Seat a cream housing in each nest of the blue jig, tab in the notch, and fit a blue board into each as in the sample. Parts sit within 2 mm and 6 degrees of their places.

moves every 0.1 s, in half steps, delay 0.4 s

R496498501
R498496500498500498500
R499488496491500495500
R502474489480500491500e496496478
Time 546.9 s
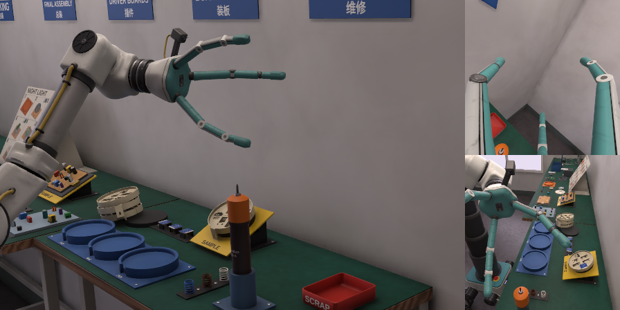C513 R508536539589508456455505411175t500404700i583548700m417548700e392582514

R505458483465500485500e492494467
R507442481446500479500e488492451
R504426487429498473500e487486435
R500414502410498468500e485482421
R492408526395496465500e483474412
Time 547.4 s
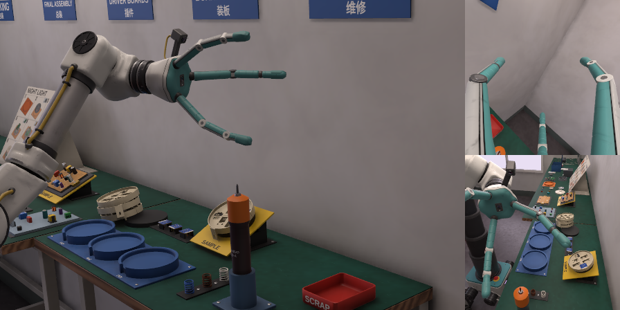C513 R508535539590505456456503410175t500404700i583548700m417548700e392581513

R481414556378494461500e482468402
R468434590366492459500e483460395
R455468623355490459500e484452393
R445512647347488458500e486444393
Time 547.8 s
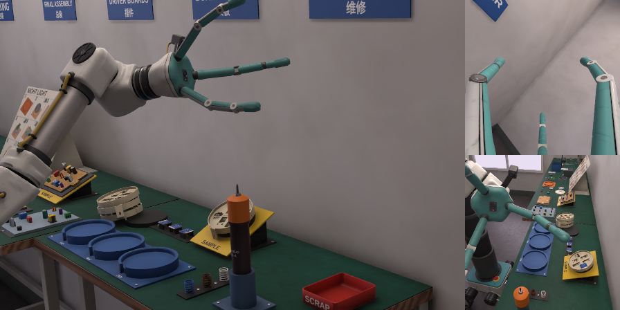C513 R509522536588475460455475415175t500404700i583548700m417548700e390579504

R435566659341486457500e489436394
R428620654339484458500e494432400
R423666634341482457500e498426405
R423702600347482458500e505424410
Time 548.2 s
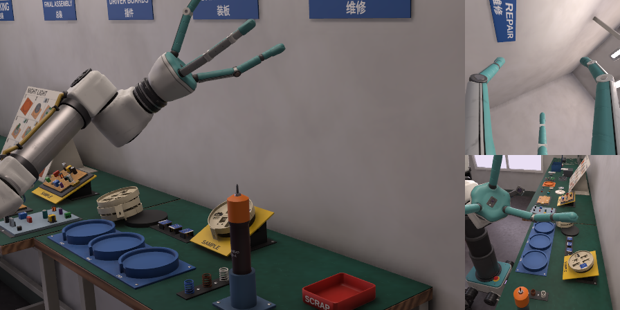C513 R506508548581442491448436443175t500404700i583548700m417548700e387574488

R427720561353480459500e511422417
R435724521364478464500e516422424
R443708487377478468500
R453686463394478471500
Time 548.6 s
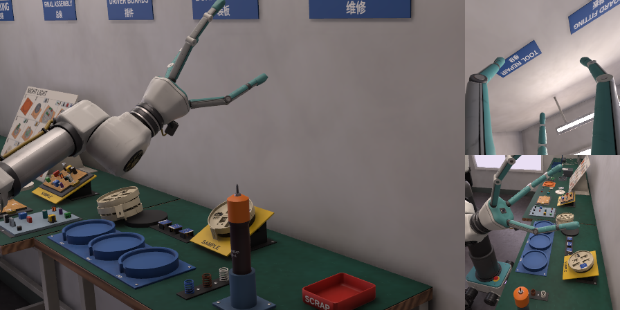C513 R495520579565446554432427508175t500404700i583548700m417548700e384564472

R464654451411482474500
R473618450430484479500
R483582458449490486500
R490546473470494493500
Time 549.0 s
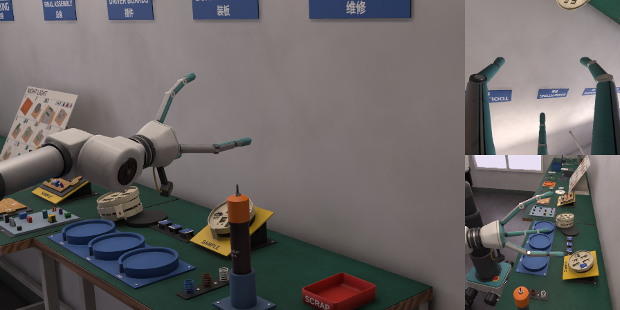C513 R481566590548503588415476547175t500404700i583548700m417548700e384553460

hold
R496504499496498499500
R498498500
hold
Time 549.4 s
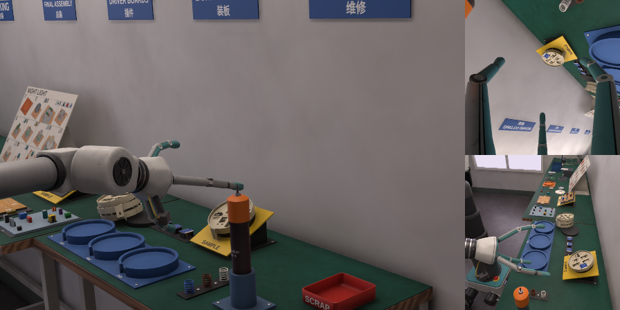C513 R475591581542537583410509542175t500404700i583548700m417548700e386545454

hold
hold
R497500505500500502500
R496504511501502504500
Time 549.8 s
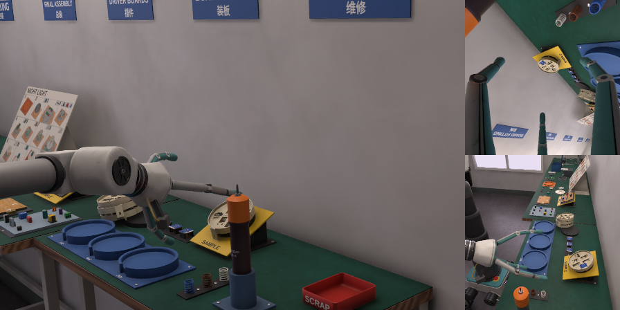C513 R475594580541542581409513540175t500404700i583548700m417548700e387544454

R493510517502502510500
R490516526502504514500
R485520535505504517500
R483526545506504521500
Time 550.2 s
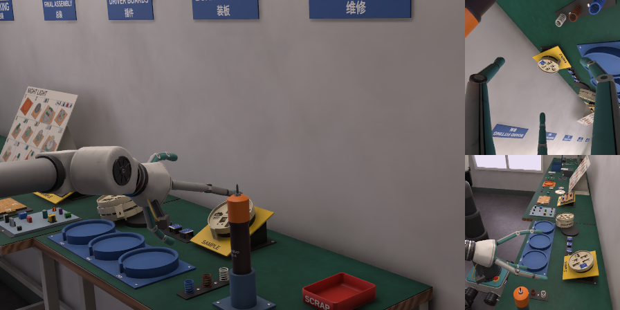C513 R475594580541542581409512540175t500404700i583548700m417548700e387544453

R477530557507504527500e521532531
R473532569507504531500e527536538
R467534582508504535500e530540546
R461532594506502537500e533544555
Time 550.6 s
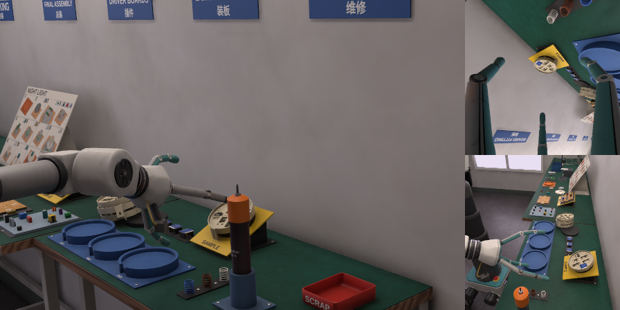C513 R473598584539543581409504542175t500404700i583548700m417548700e387548456

R453532607505500540500e539546563
R447528618505500542500e544546572
R436522630503498542500e552544579
R429516637501496542500e557542586
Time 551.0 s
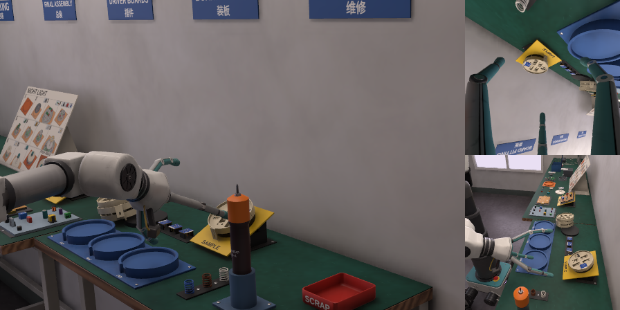C513 R468604596533546582411485544175t500404700i583548700m417548700e390555463

R422508643499492541500e562538595
R416502644495490541500e568530602
R410494645492488538500e573522608
R405488639487488535500e575514613
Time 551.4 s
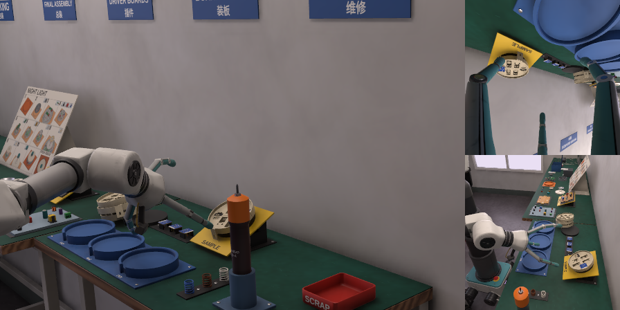C513 R459609617521550584418463543175t500404700i583548700m417548700e396564476

R403484634485488529500e578506617
R403480624480488524500e578494619
R407480611477488520500e578484619
R413480598476488514500e576474619
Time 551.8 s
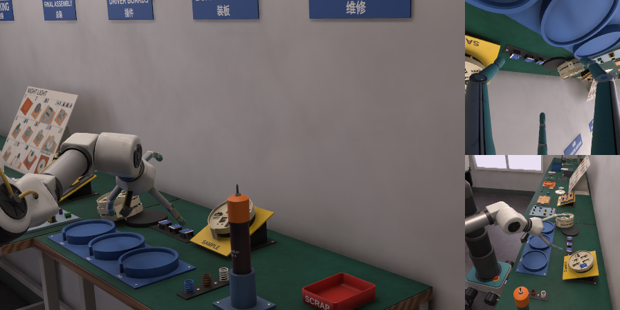C513 R446610638506555583426447541175t500404700i583548700m417548700e406571494

R419482584473490509500e574464615
R429482571472492501500e572456614
R441484558471494497500e567448609
R453488546472498490500e561444601
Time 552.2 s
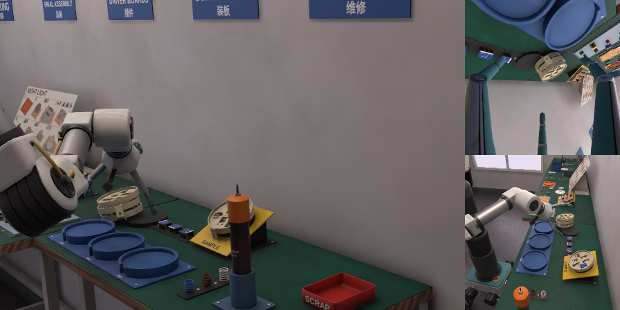C513 R429608660492563577432440542175t500404700i583548700m417548700e418572515

R466488538474500488500e556440596
R478490528475502484500e549438589
R491490522477504482500e544436580
R499492516479506481500e536438571
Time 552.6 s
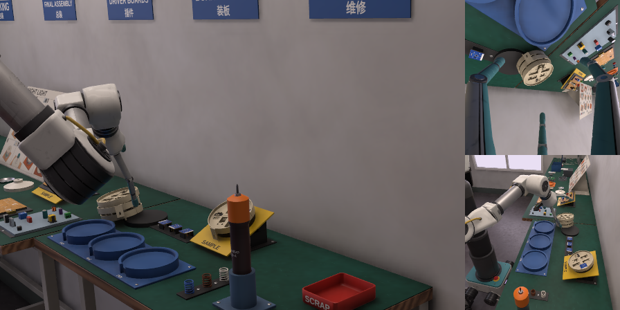C513 R416607673486574565432445548175t500404700i583548700m417548700e430565535

R506490511481508481500e531440564
R510492509485508480500e525446555
R513490506487506482500e522452545
R513492504489506484500e516460536
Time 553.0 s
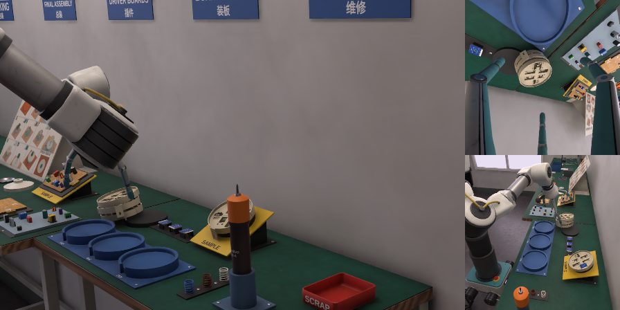C513 R413606678495585552428461557175t500404700i583548700m417548700e439555551

R512490502492504487500e513466528
R508492501494504491500e509476519
Re506484511
R500498500
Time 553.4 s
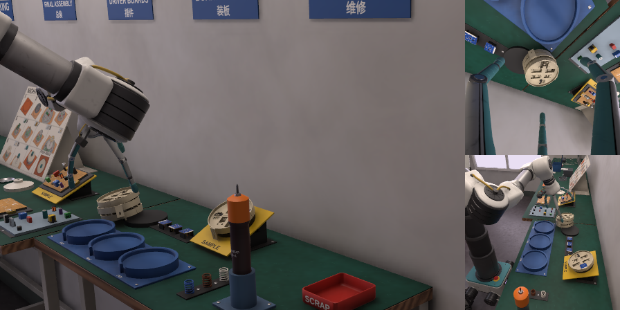C513 R416605679507590544427474563175t500404700i583548700m417548700e444546561

R498498502500500498500
hold
hold
hold
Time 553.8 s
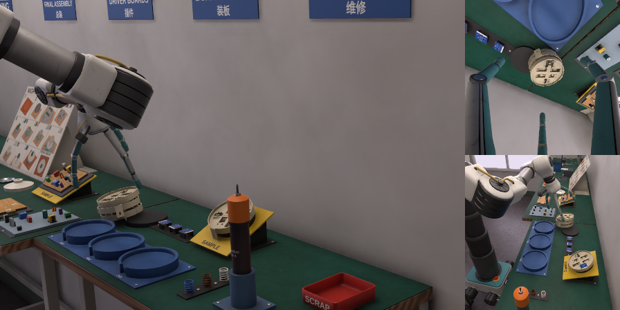C513 R418604678512590541427480566175t500404700i583548700m417548700e445541565

hold
hold
R496496501
R494496501
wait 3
R495502507494502499500t500503500i497498500m503498500
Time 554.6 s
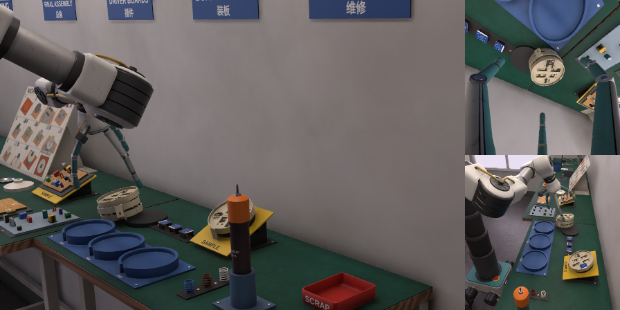C513 R418604679513590541427481566175t500404700i583548700m417548700e445541566

R494506513488502498500t500509500i492496500m508496500
R491508520483502497500t500512500i490494500m510494500
R491510522481502495500t500511500i490494500m510494500
R489510522481502495500t500511500i490494500m509494500
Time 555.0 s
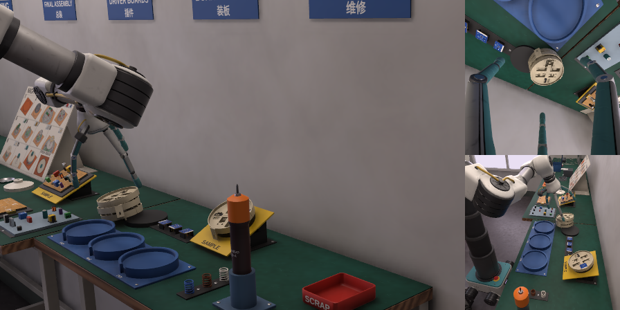C513 R418604679513590541427481566175t500404700i583548700m417548700e445541566

R489508522481502495500t500511500i490495500m509495500
R489508522481502495500t500511500i490495500m510495500
R491508520481502495500t500504501i494497501m506497501
R491510520481502495500t500516501i480488501m520488501
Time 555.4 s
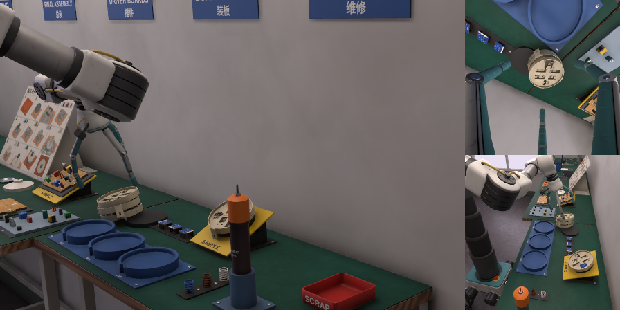C513 R417606681515594532428488568149t500419700i570540700m430540700e443539573

R491510522481502495500t500502499i499499499m501499499
R491510522481502495500t500511499i487492499m513492499
R489510522481502495500t500494499i509505499m491505499
R491510522481502495500
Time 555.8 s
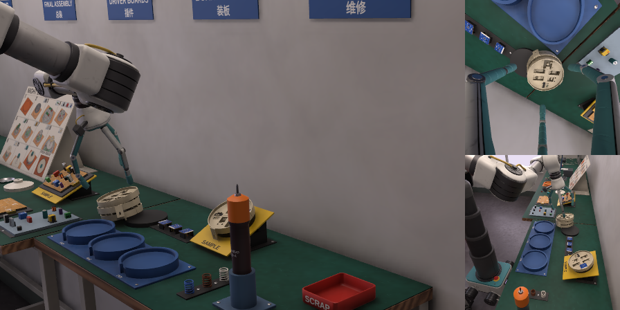C513 R416608684518596521428498570124t500430700i558534700m441534700e438536583

R491512520483502497500
R495518517485502496500t500498500
R498526512487500496500
R501536508
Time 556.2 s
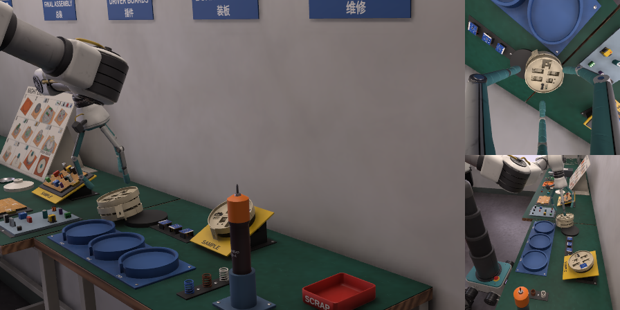C513 R415610687520598509429508570111t500436700i553531700m447531700e431534592

R505540503
R506542501
R508538499
R504526499
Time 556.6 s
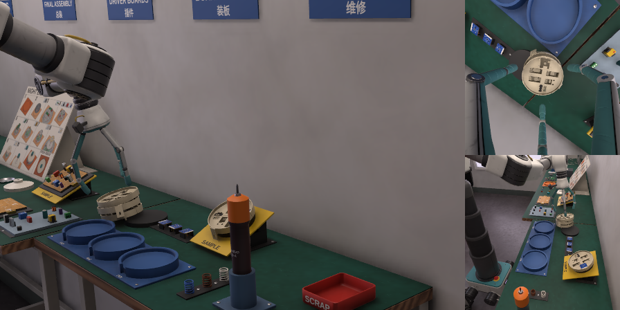C513 R415614689522598500430516569122t500432700i558534700m441534700e423532600

hold
hold
hold
R500498498t500503500i498499500m502499500
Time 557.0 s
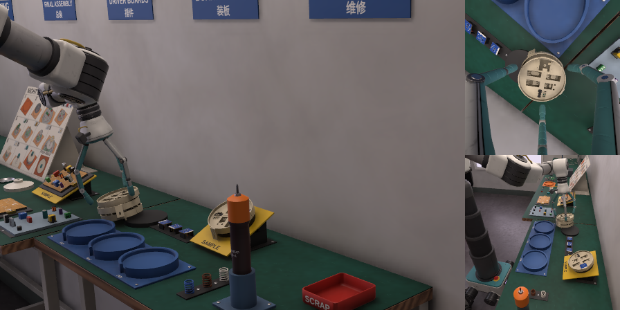C513 R416621690522597499430517569122t500432700i558534700m441534700e420534602

Rt500508500i493496500m507496500
Rt500512500i490494500m510494500
Rt500502500i497498500m503499500
Rt500506500i492495500m508495500
Rt500511500i485491500m515491500
